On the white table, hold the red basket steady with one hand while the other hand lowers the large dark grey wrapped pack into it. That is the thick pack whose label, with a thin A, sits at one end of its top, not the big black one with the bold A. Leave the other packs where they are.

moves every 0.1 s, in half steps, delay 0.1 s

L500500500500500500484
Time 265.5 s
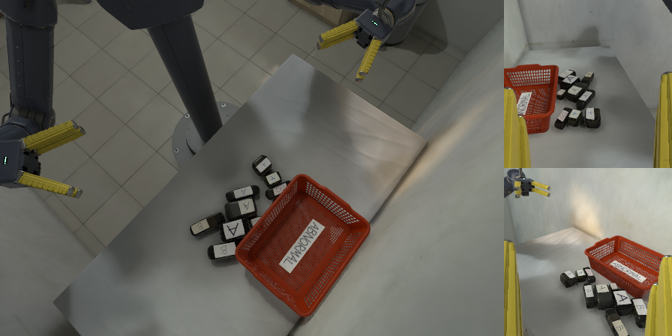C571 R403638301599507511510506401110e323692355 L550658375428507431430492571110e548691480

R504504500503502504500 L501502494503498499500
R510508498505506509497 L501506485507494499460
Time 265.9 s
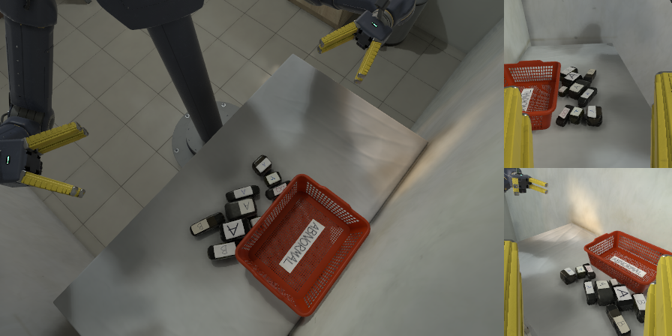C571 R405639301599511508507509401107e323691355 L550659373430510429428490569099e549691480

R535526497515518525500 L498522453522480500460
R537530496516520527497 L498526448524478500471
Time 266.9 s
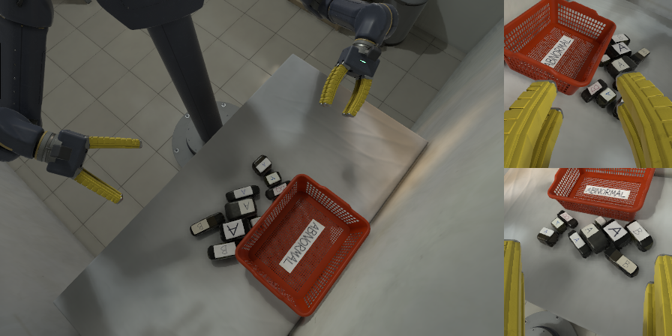C571 R425655299581557484463528412104e324683342 L550672346461541417410465525052e552692467

R547542498512524526500 L503530453521472508500
R549544499512524526500 L503530453521472508500
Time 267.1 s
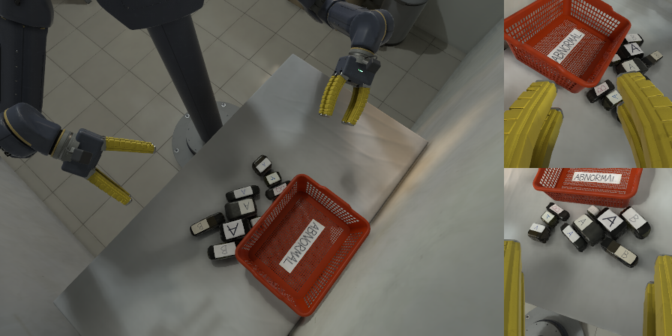C571 R431661299571567479450528418104e329679334 L550676339470547417409461511052e552693460

R552546498510526525500e543464443 L503532453521472508500
R556550498509528524500e540452439 L504532453518472509500
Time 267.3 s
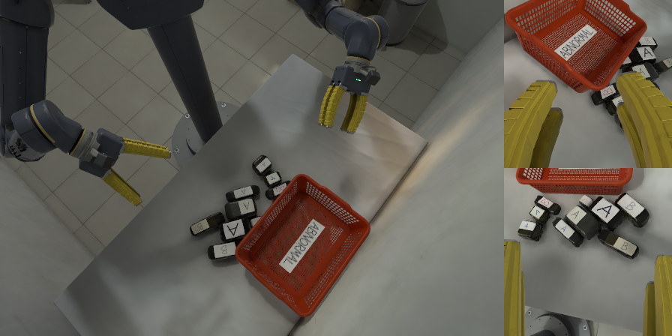C571 R435665299565572477442527423104e332678332 L550678335475551418409458502052e552693458

R554550499507526523500e532434433 L504530460516474508500
R551548500505522518500e521412428 L503526466514476507500
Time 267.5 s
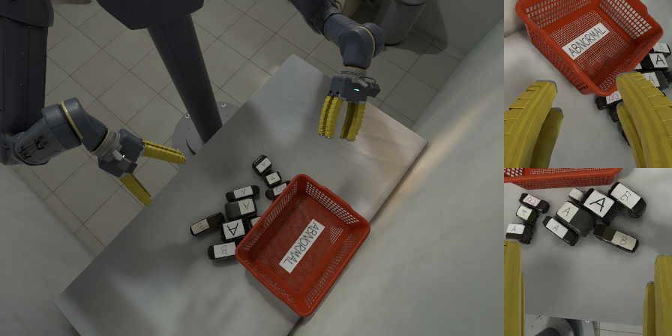C571 R442670298556578473432523430104e336673325 L551682330481556419411455490052e552694452

R547546500504520515500e521392424 L502522468513478506500
R544544501503520512500e533388427 L501522470512482508500
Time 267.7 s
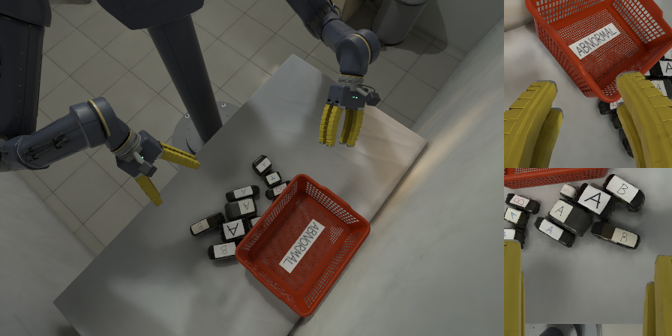C571 R447675298548582469425519436104e339664317 L551685327487560421414454480052e551695447

R545546499501520512500e547388434 L502520472510482507500e504496469
R547546500499518511500e563394441 L504520473511482505500e510490474
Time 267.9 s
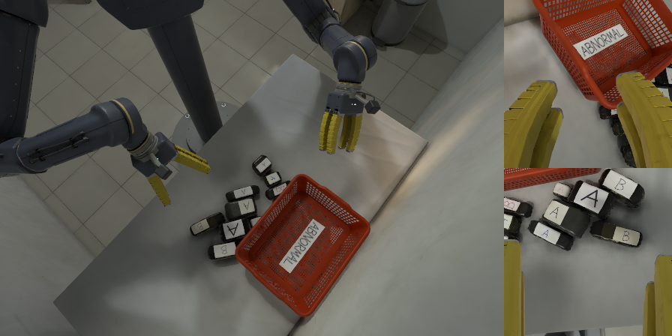C571 R453682298540585465419515444104e345647306 L551687323491563423417452471052e550695442

R548548501498518510500e582394448 L504520473511482505500e524480478
R550552502497520507500e601392455 L503522470510482507500e543464485
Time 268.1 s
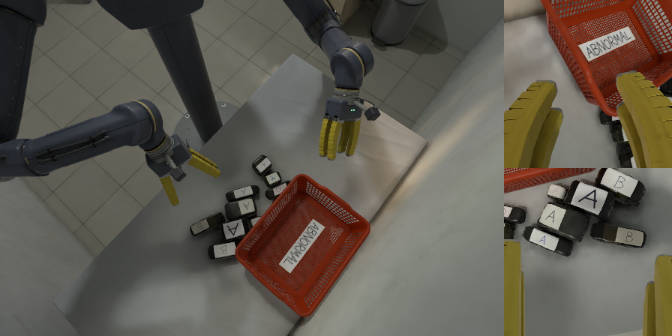C571 R457685298536586462415512448104e349641303 L552689321494566425420452465052e551694440

R552556503495520506500e618398465 L502524472510480507500e563444488
R555560502490520506500e643400479 L503524470511478510500e574428484
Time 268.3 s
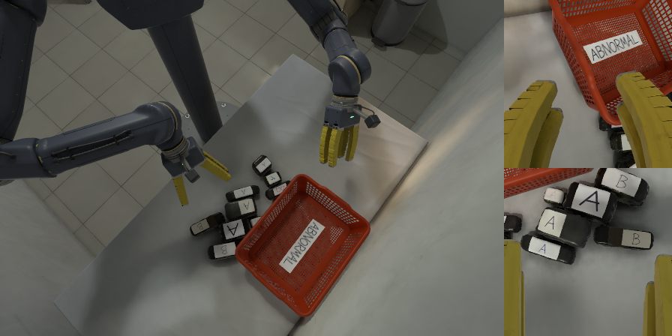C571 R462691298530586458411509455104e360630298 L552692317497568427424452458052e555691438

R556564502488520506500e664406496 L504526469511478510500e576418476
R559566502485520504500e678420516 L506528469511478510500e569416466
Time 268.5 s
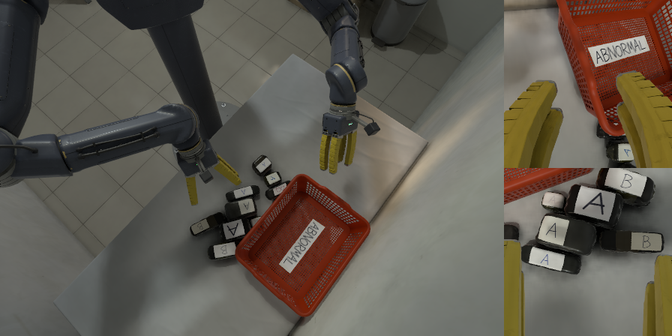C571 R468698298525584452408505461104e374620296 L552694314501571430429451449052e562684436

R556566502481520502500e682442536 L505526471511476510500e555422460
R547558503480518499500e657470543 L504522473509480509500e537438460
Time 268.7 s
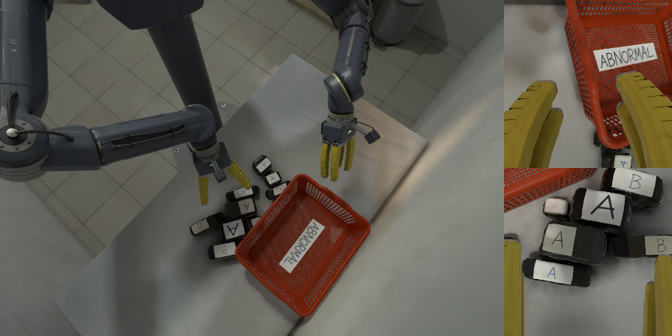C571 R475705298521581445405502467104e393611297 L552697311505574433435451441052e570675433

R534540503485512499500e608492538 L502516481506486507500e522460468
R521524503492508498500e560502524 L502510490505492504500e511478481
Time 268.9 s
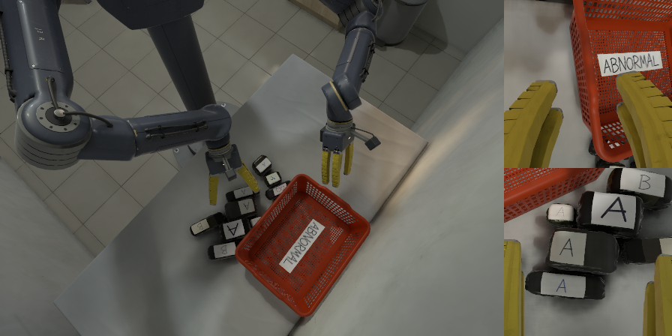C571 R479711298517577438404500473104e411607302 L553700308508576436441451435052e574668428

R510510502 Le504490491
hold
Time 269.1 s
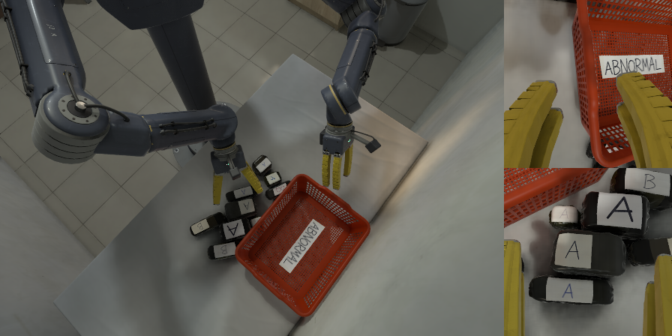C571 R481713298516575436403500475104e418608304 L553700307508577437443452433052e575666426

L498500499
hold
R500500500
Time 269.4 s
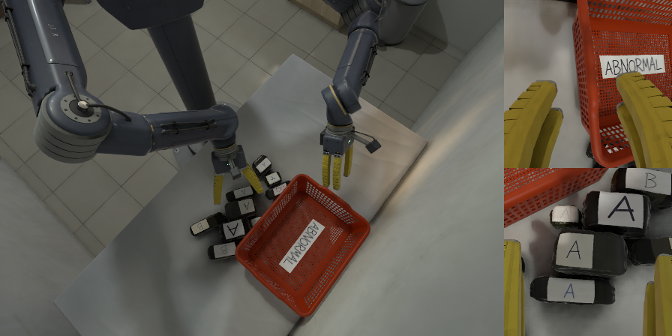C571 R481713298516575436403500475104e418608305 L553701307508577437443452433052e575665426

R500502500
R501514494 L500510491
R502530487e505518503 L499522479500500500497
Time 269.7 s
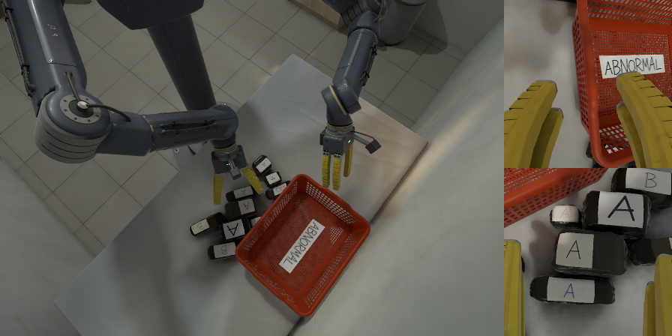C571 R481713298516575436403500475104e418608305 L553701307508577437443452433052e575666426

R503548479499498502500e511528505 L498536466e483514474
R506558474e512536508 L501544461500500500491e480516468
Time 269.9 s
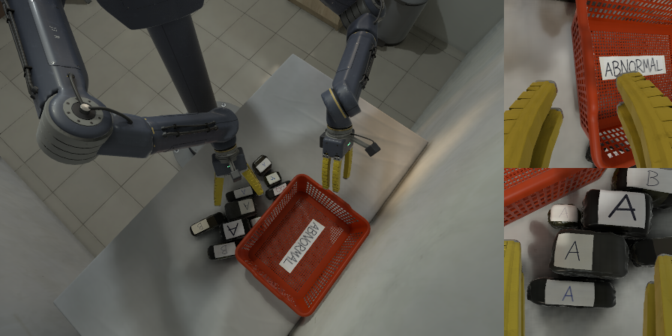C571 R481716297516576436403500476104e419610305 L553703305508577437443451433052e574667424

R505554476e506538505 L501544461e477518469
R503544479e503532504 L501540465500500500492
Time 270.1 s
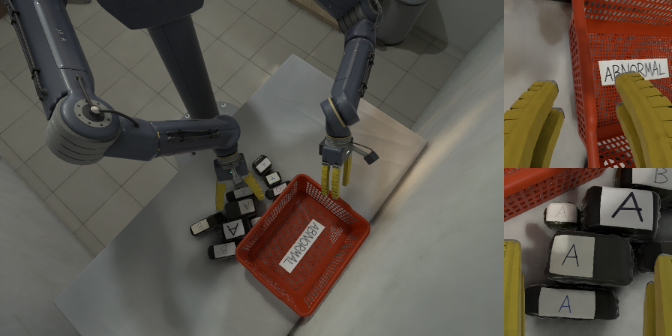C571 R482722294516575436403499475104e420614306 L553707301508577437443452433046e572668421

R503532488e503524504 L502530472
R502522490e501518503 L502524481
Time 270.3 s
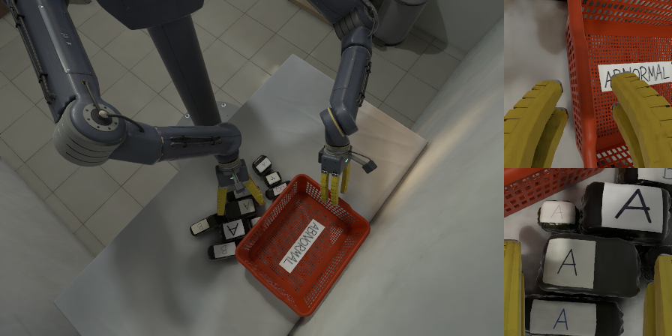C571 R482728292516575436403499475104e421619307 L553713296507578437443452433039e568671416

R500512496e499510502 L501512489
R499504497 L501504498
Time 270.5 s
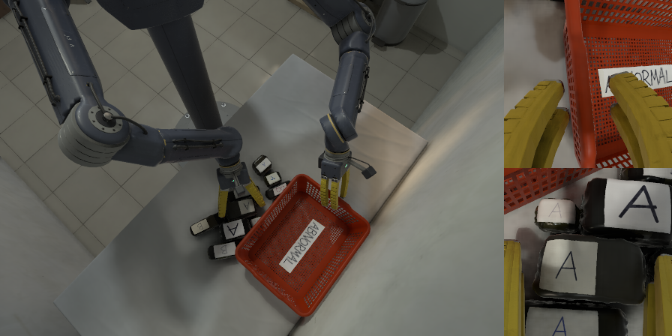C571 R483730291516575436403499475104e421620307 L553714294507578437443452433039e568671416

hold
R500500500500500500466 L500500500500498500461
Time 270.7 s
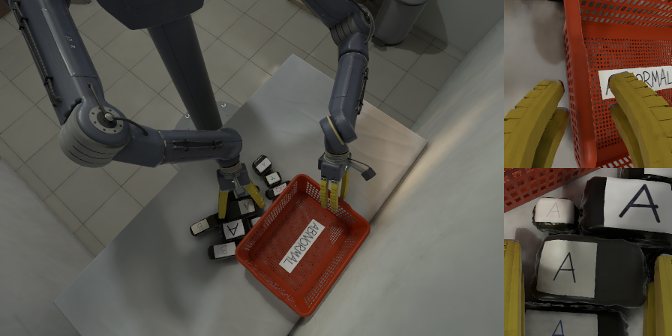C571 R483730291516575436403499475104e421620307 L553715294508577437443452433039e567672415

hold
L500500500500500500500
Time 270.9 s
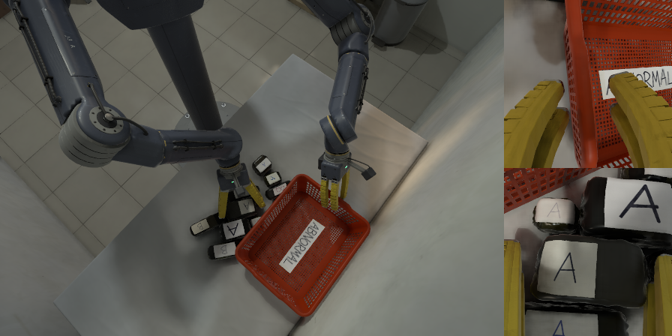C571 R483730291516575436403499475104e421620307 L553715294508577437444452433039e567672415

hold
hold
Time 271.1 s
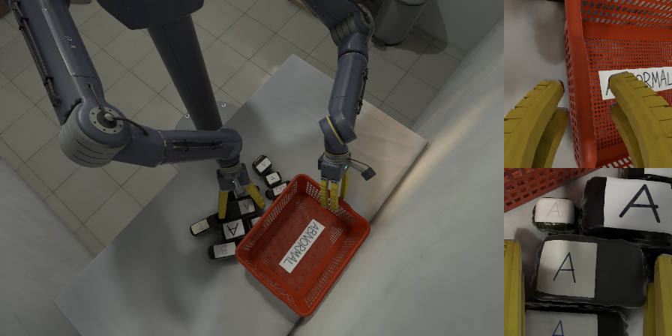C571 R483730291516575436403499475104e421620307 L553715294508577437444452433039e567672415

hold
hold
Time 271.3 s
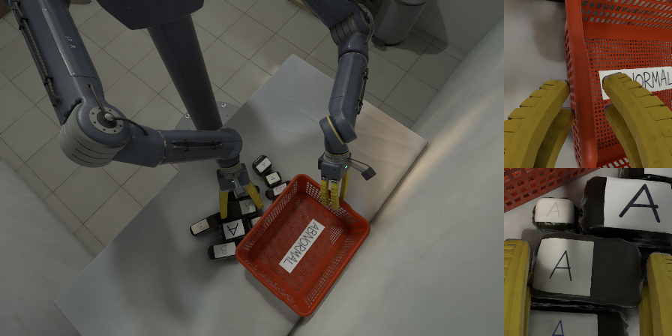C571 R483730291516575436403499475092e421620307 L553715294508577437444452433016e567672415

hold
hold
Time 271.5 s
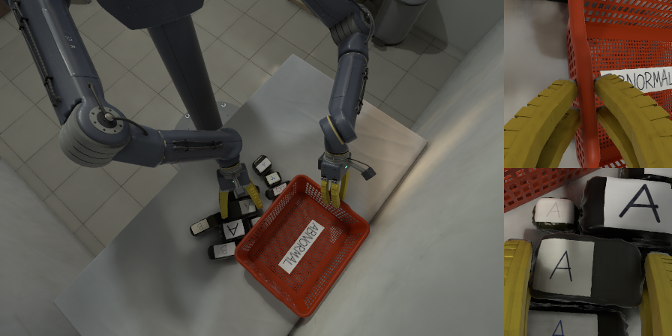C571 R483730291516575436403499475091e421620307 L553715294508578437444452433012e567672415

hold
R500480500
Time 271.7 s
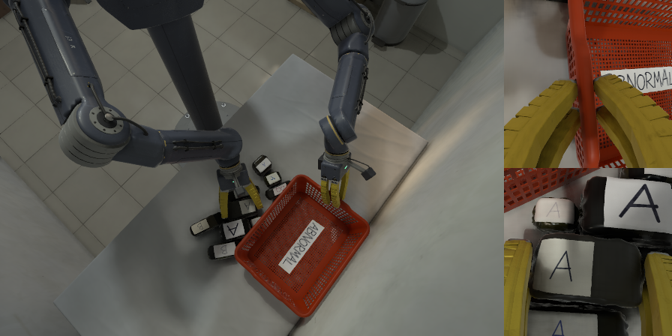C571 R483730291516575436403499475091e421620307 L553715294508578438444452433011e567672415

R500456500
R501428498
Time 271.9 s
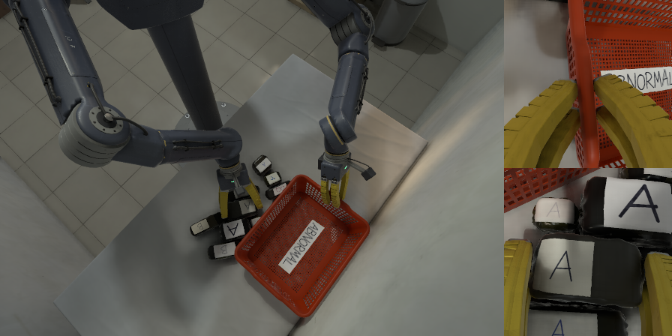C571 R483729291516575436403499475091e421619307 L553715294508578438444452433011e567672415

R503410499e493420492
R503402499e494412495
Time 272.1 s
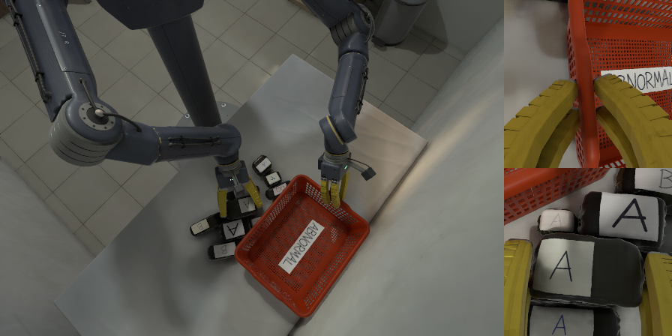C571 R482722291516575436403500475091e420613305 L553715294508578438443452433011e567672415

R500408500e490418498
R498430499e489440499
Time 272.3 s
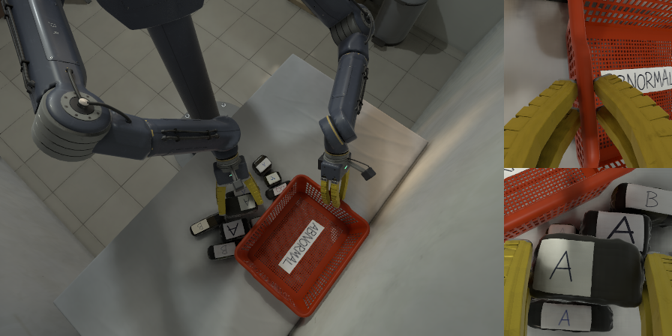C571 R483709291517575436403500474091e418600305 L553715294508578438444452433011e567672415

R501454498e493460501
R503478499
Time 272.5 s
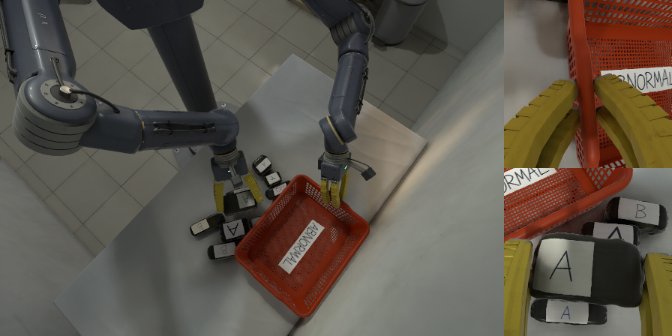C571 R483703291516575436403500475091e417597305 L553715294508578438443452433011e567672415

hold
hold
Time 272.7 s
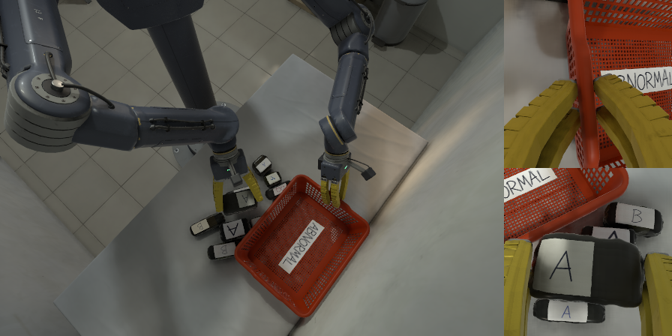C571 R483700291516575436403499475091e417595305 L553715294508578438443452433011e567672415

hold
R513494491
